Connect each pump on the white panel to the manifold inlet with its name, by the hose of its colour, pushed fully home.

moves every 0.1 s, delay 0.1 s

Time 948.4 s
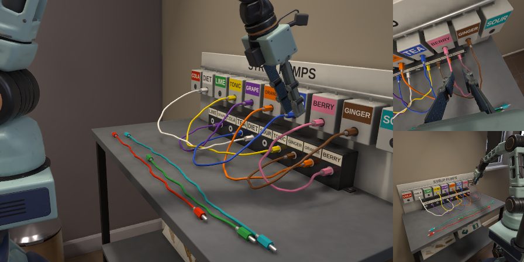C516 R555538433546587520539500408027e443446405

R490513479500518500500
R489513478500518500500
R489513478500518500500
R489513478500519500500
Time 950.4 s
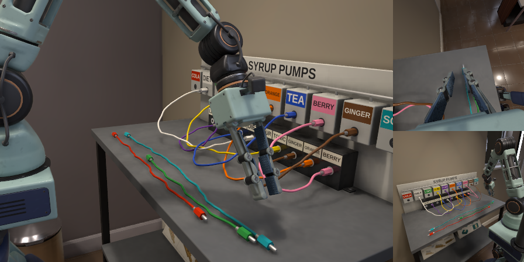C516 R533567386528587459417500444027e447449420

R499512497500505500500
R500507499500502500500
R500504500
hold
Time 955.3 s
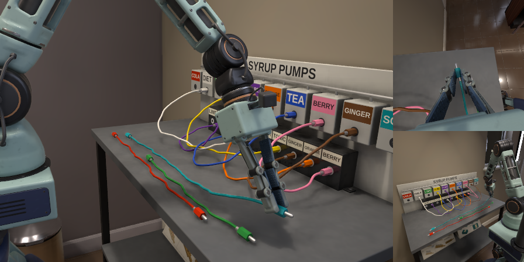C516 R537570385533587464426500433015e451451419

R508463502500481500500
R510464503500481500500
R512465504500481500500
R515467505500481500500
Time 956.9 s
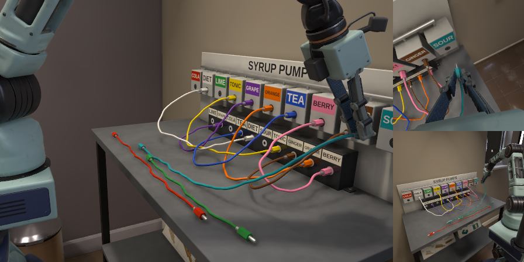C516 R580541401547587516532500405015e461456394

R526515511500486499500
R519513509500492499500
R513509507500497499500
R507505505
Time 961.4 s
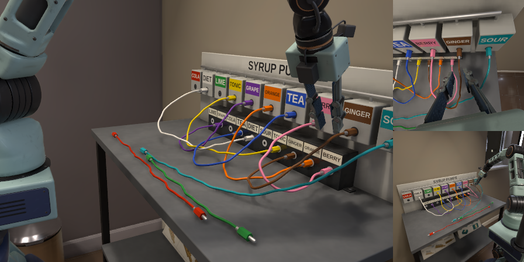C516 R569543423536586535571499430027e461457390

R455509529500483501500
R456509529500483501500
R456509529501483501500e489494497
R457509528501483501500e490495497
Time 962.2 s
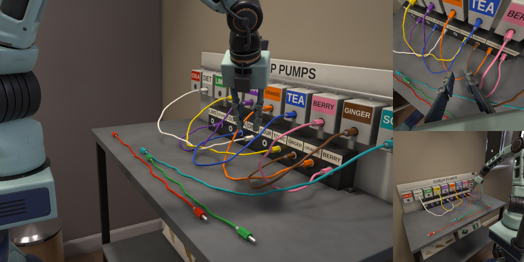C516 R531552449514587548596499473027e449450390

R456509530500483501500
R456510530500483500500
R457510530501483500500
R458510529501484501500
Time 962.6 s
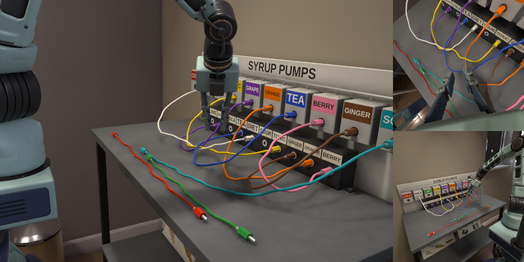C516 R512556462501587549600499499027e446448393

R457510529500484501500
R456510530500484501500
R456510530500484500500
R457510529500484500500
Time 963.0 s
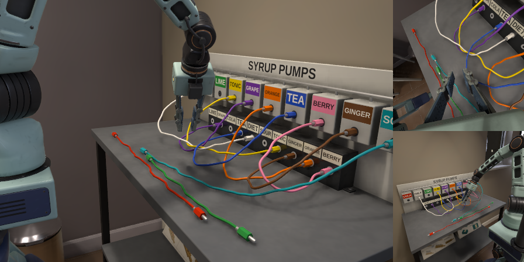C516 R493561476488587548597500523027e447448396

R456510530500483500500
R457511530500483501500
R463512526500486501500
R470514521501488500500
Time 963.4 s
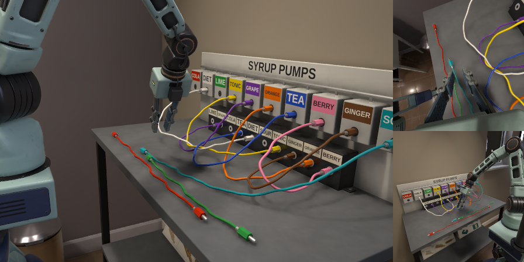C516 R474565489477587544589500547027e452450402

R481515513501492500500
R492514505
R497509501
R500504500500500500500
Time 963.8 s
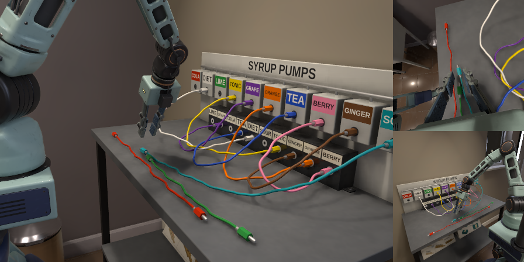C516 R465571495471587541582500557027e458454406

R500502500
hold
hold
hold
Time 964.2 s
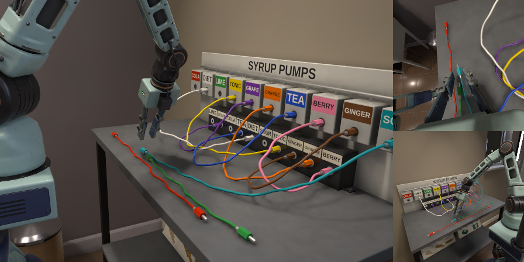C516 R465573495471587541582500557027e459454406

R498506503500499500500
R495514507
R494521507
R495524505
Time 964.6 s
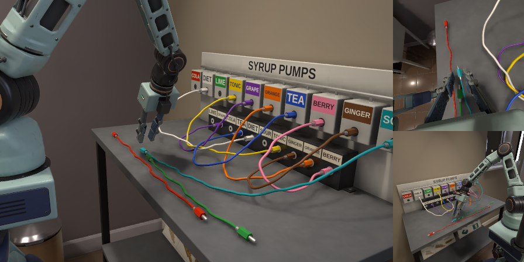C516 R464577497471587541582500558027e462456408

R497521503
R499517501500500499500
R500511500
R500506500
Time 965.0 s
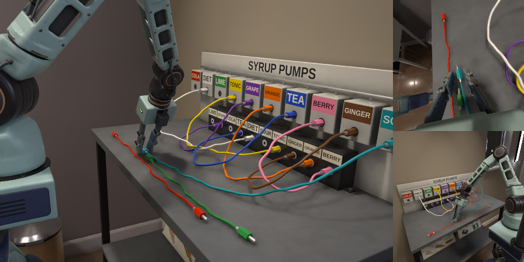C516 R463585498471587541582500558027e468461412

hold
R500502500500500500490
R500502500500500500490
R500502500500500500490
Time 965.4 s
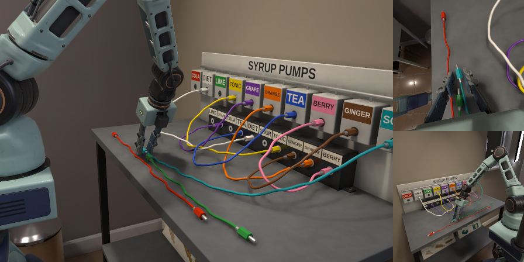C516 R463586498471587541581500558025e468462412

R501502500500500500490
R501501500500500500492
R501501500500500500493
R501501500500500500493
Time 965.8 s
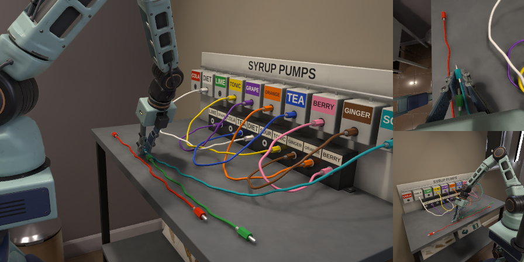C516 R463586498471587541581500558014e469462412

R501501500500500500493
hold
hold
R501492500500501500500
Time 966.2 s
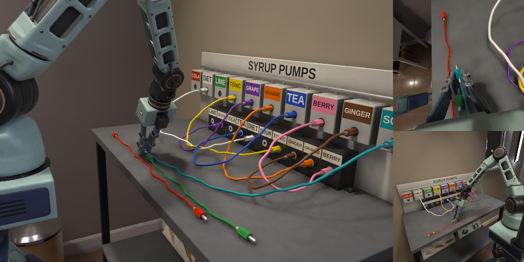C516 R463586498471587541581500558014e469462412

R503483500500502500500
R504475500500507500500
R507471500500513500500
R511471499500516500500
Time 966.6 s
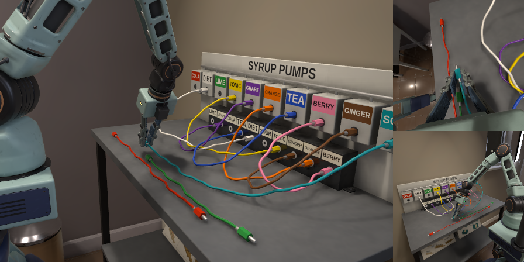C516 R464578498474587543586500552014e464458410

R517471500500518500500
R522474500500518500500
R524478500500518500500
R527480501500519500500
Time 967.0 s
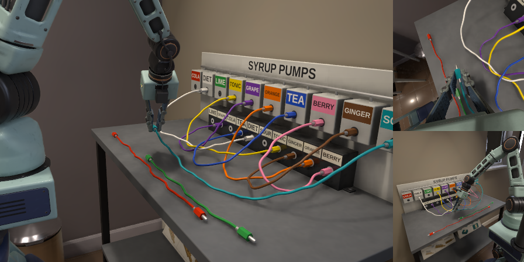C516 R472567498487587548596500527014e450449407

R529482501500519500500
R530485501500518500500
R531486500500518500500
R531487501500519500500
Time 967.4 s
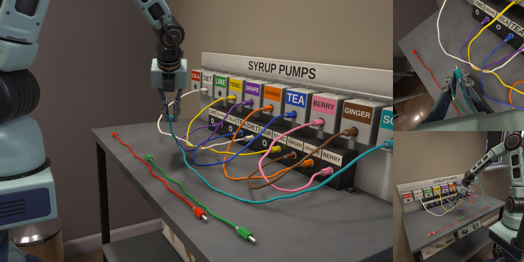C516 R485559498500587550600500499014e442446408

R531488501500519500500
R532488501500519499500
R531488501500518499500
R530488501500518500500
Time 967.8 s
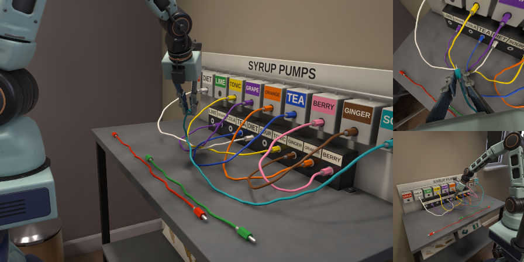C516 R498554498514587548596500471014e439445411

R531488501500518500500
R532487502500519499500
R530488502500519499500
R530488502500519500500
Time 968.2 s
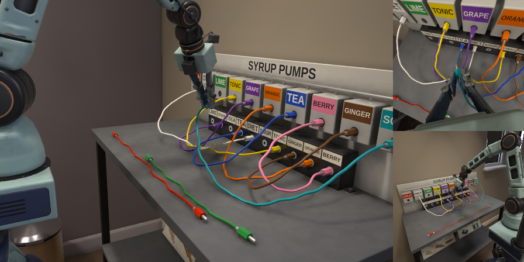C516 R512548499527587542584500446014e439445415

R531488502500519500500
R532488502500519499500
R532489502500519499500
R532496503500519500500
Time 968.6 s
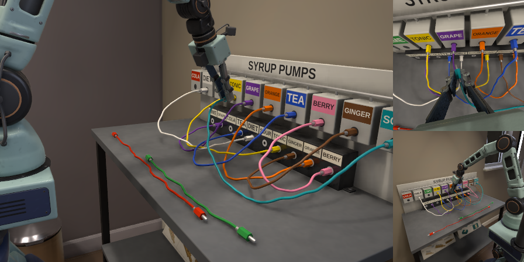C516 R526543499538587532565500424014e440447421

R531506503500517500500
R524526504500511499500
R515543503500505499500
R510552499
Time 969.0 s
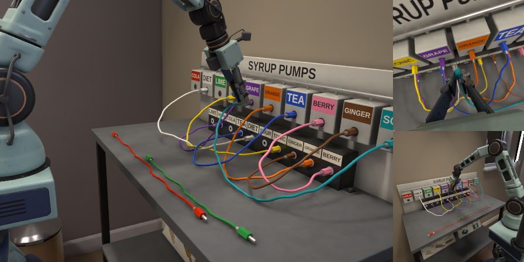C516 R538549500543587524548500412014e446452430

R507551493
R506545487
R507538483
R506526488
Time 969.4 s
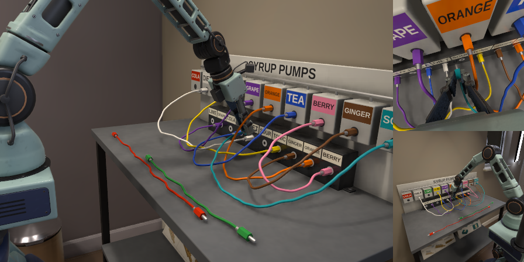C516 R541570497544587524548500412014e454458436

R504517494
R502510497
R501504499
R500501500
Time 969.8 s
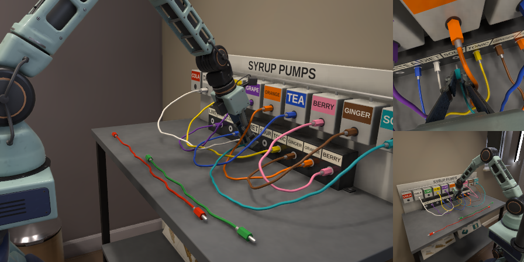C516 R543577494544587524548500412014e458461437

hold
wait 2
R504501500500500501500
R508502502
R509502503499500502500
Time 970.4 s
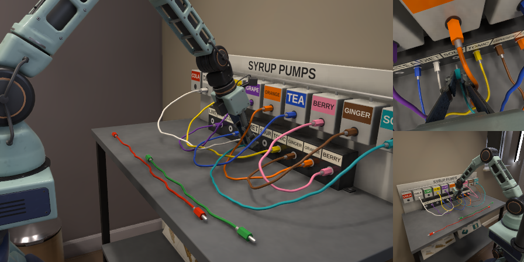C516 R543577494544587523548500412014e458461437

R508501504
R507500503
R506500503
R505500503
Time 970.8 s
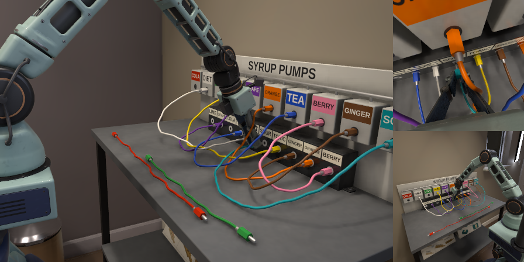C516 R547578495542588522548500412014e462464438

R505500503
R506500504
R507500504
hold
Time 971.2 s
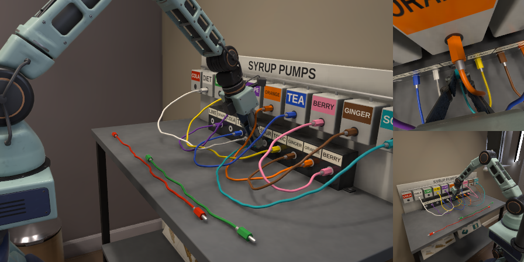C516 R549578496542588523547500412014e463465438

R503501502
R502500502
hold
hold
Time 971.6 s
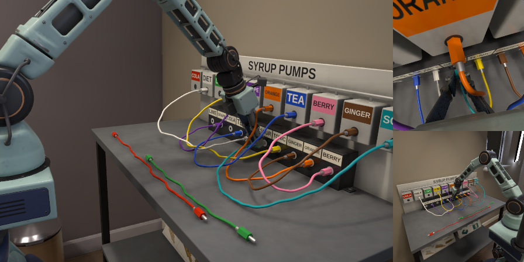C516 R549578496542588523547500412014e463465438

R506500504
R510500506500500500500
R514500508
R514499508
R517499509
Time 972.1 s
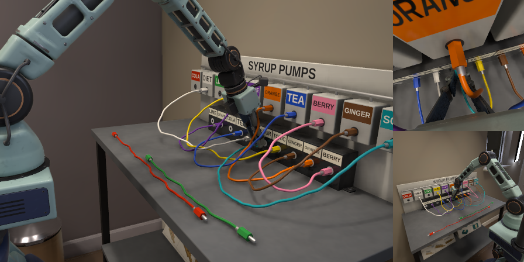C516 R550578497542588523547500412014e464466438

R519499511
R518499510
hold
R511500506
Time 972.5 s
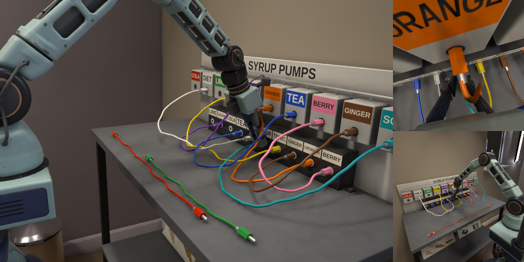C516 R552578498541588523547501412014e466468438

R506501504
R504501502
R503500502
R503500501
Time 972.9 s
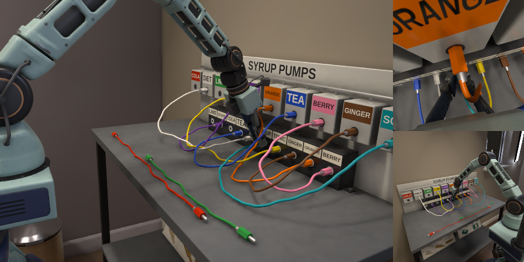C516 R552578498542588523547501412014e465467438

hold
hold
R501500501499500500513
R499499500
R495493497
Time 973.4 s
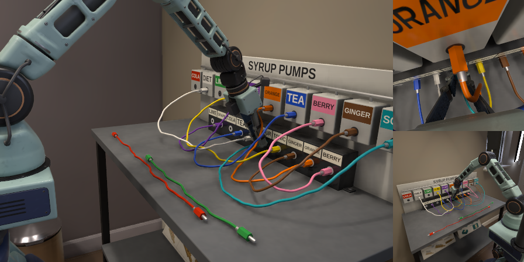C516 R552578498542587523547501412015e465467438

R491485495
R486476493
R482468491499499501500
R480462488499494501500
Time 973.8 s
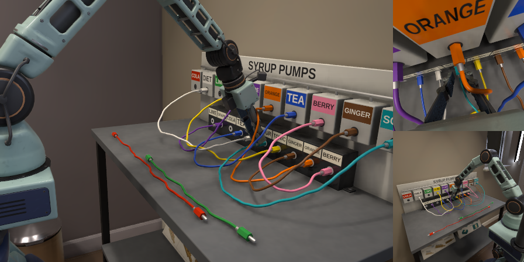C516 R548572496543587523547500412027e460462436

R480461488500488500500
R482463489500485500500
R482465491500483500500
R478470492500481501500
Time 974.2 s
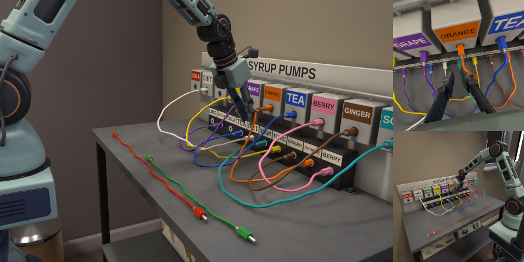C516 R539556491539587529560500420027e452453424

R472477492500481501500
R467489493500481500500
R465501493500482500500
R464509493500482501500
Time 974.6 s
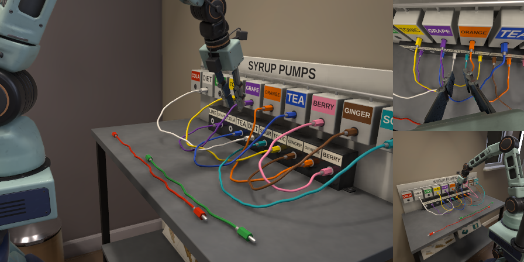C516 R527546488530587538580499439027e445447412

R465513493501482501500e497498481
R465515493501481501500
R466515493500481500500
R466516494500482500500
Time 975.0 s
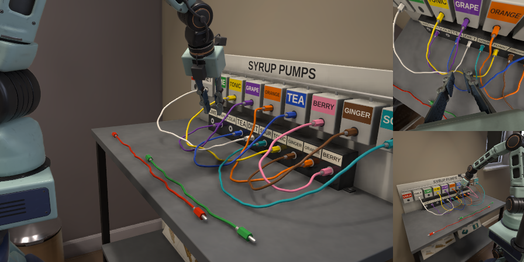C516 R512551485518587546593500463027e442446404

R466515494500482501500
R466514494500482501500
R466514494500481501500
R466514494500481500500
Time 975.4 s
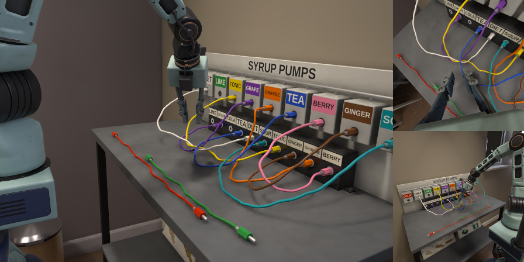C516 R497558483505587549599500490027e442446399

R466514494500482500500
R465513494500482501500
R466513495500482501500
R471514496500484500500
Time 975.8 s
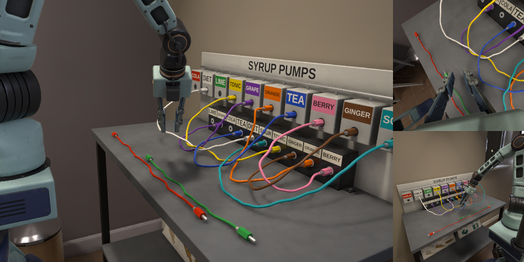C516 R482564480491587549598500518027e445447394

R477515496500487500500
R485515497500490501500
R495513499500495501500
R498510500500497500500
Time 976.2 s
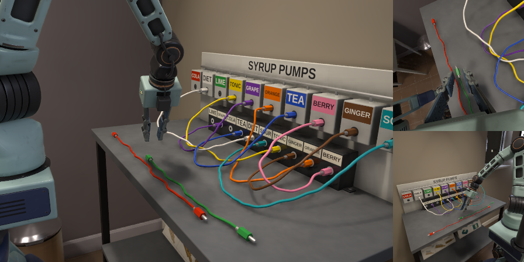C516 R472570479482587546593500537027e450450392

R499505500
hold
hold
R497505504500499500494
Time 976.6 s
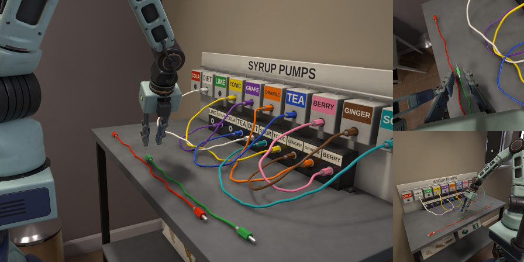C516 R471573479480587546592500540027e453452392

R493512508500498500500
R493519509499497500500
R494522508
R497520505500499500500
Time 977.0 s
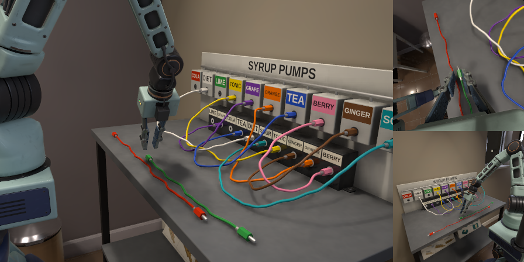C516 R469577482479587545591500542021e458454395

R499516501
R500511499
R500507500
R502503501
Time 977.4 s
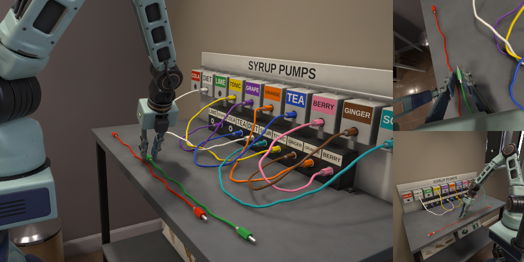C516 R468585483478587545590500543021e464458397

R504502502
R506502503
R507502504500500499500
hold
